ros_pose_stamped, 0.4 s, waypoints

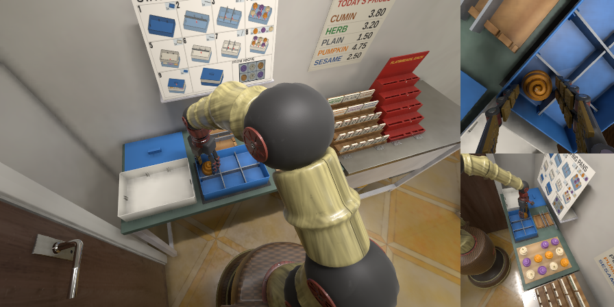R 493 275 51, -2 -4 -100, -50 -86 4, 68. Base. Camera 48 192 768, 57 -2 -82, -3 -100 0
pose: {position: {x: 0.4933, y: 0.2752, z: 0.0514}, orientation: {x: 0.965, y: -0.260, z: -0.005, w: 0.021}}
gripper: {position: 0.0683}
base: {forward: 0.0000, left: 0.0000, turn_left: 0.000}

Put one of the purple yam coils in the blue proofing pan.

pose: {position: {x: 0.4939, y: 0.2731, z: 0.0879}, orientation: {x: 0.965, y: -0.262, z: -0.005, w: 0.021}}
